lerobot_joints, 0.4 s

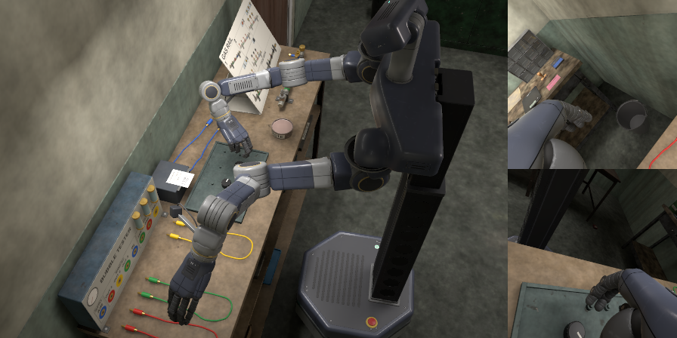R joints 10 67 -62 45 89 -107 -110, 500 -59 94, -1 0 -100, -82 58 0, 47, tips 14 16 125, 23 78 125, 6 78 125, -10 40 66, -21 39 60. L joints 15 85 50 74 -62 -90 -13, 451 611 341, 0 -1 -100, -41 -91 1, 96, tips 15 12 123, 21 -106 124, 4 -106 125, -13 -107 122, -28 -104 102. Torso joints 647. Base. Camera 166 1071 1428, 16 -61 -78, -98 -21 -3
{"right_j1.pos": 9.7, "right_j2.pos": 67.2, "right_j3.pos": -62.3, "right_j4.pos": 45.3, "right_j5.pos": 89.2, "right_j6.pos": -106.7, "right_j7.pos": -109.5, "right_grip.pos": 49, "right_thumb_x.pos": 14.4, "right_thumb_y.pos": 15.6, "right_thumb_z.pos": 124.7, "right_index_x.pos": 23.3, "right_index_y.pos": 77.6, "right_index_z.pos": 125.2, "right_middle_x.pos": 6.1, "right_middle_y.pos": 78.1, "right_middle_z.pos": 125.1, "right_ring_x.pos": -9.8, "right_ring_y.pos": 40.0, "right_ring_z.pos": 65.6, "right_little_x.pos": -21.5, "right_little_y.pos": 38.9, "right_little_z.pos": 59.6, "left_j1.pos": 15.4, "left_j2.pos": 85.0, "left_j3.pos": 50.2, "left_j4.pos": 74.2, "left_j5.pos": -61.8, "left_j6.pos": -90.4, "left_j7.pos": -12.6, "left_grip.pos": 100, "left_thumb_x.pos": 15.1, "left_thumb_y.pos": 12.0, "left_thumb_z.pos": 123.1, "left_index_x.pos": 21.1, "left_index_y.pos": -105.7, "left_index_z.pos": 124.2, "left_middle_x.pos": 4.0, "left_middle_y.pos": -106.2, "left_middle_z.pos": 125.3, "left_ring_x.pos": -12.5, "left_ring_y.pos": -106.9, "left_ring_z.pos": 121.5, "left_little_x.pos": -28.1, "left_little_y.pos": -104.4, "left_little_z.pos": 102.2, "t1.pos": 646.6, "forward.pos": 0.0, "left.pos": 0.0, "turn_left.pos": 0.0}

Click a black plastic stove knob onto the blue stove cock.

{"right_j1.pos": 3.5, "right_j2.pos": 67.3, "right_j3.pos": -62.9, "right_j4.pos": 36.9, "right_j5.pos": 88.1, "right_j6.pos": -105.0, "right_j7.pos": -116.9, "right_grip.pos": 49, "right_thumb_x.pos": 14.5, "right_thumb_y.pos": 15.7, "right_thumb_z.pos": 124.7, "right_index_x.pos": 23.3, "right_index_y.pos": 77.8, "right_index_z.pos": 125.2, "right_middle_x.pos": 6.1, "right_middle_y.pos": 78.7, "right_middle_z.pos": 125.1, "right_ring_x.pos": -9.9, "right_ring_y.pos": 40.0, "right_ring_z.pos": 65.8, "right_little_x.pos": -20.9, "right_little_y.pos": 39.0, "right_little_z.pos": 59.3, "left_j1.pos": 15.4, "left_j2.pos": 85.0, "left_j3.pos": 50.2, "left_j4.pos": 74.3, "left_j5.pos": -61.8, "left_j6.pos": -90.5, "left_j7.pos": -12.6, "left_grip.pos": 100, "left_thumb_x.pos": 15.1, "left_thumb_y.pos": 12.0, "left_thumb_z.pos": 123.1, "left_index_x.pos": 21.1, "left_index_y.pos": -105.7, "left_index_z.pos": 124.2, "left_middle_x.pos": 4.0, "left_middle_y.pos": -106.2, "left_middle_z.pos": 125.3, "left_ring_x.pos": -12.5, "left_ring_y.pos": -106.9, "left_ring_z.pos": 121.5, "left_little_x.pos": -28.1, "left_little_y.pos": -104.4, "left_little_z.pos": 102.2, "t1.pos": 646.7, "forward.pos": -0.1, "left.pos": 0.0, "turn_left.pos": 0.0}
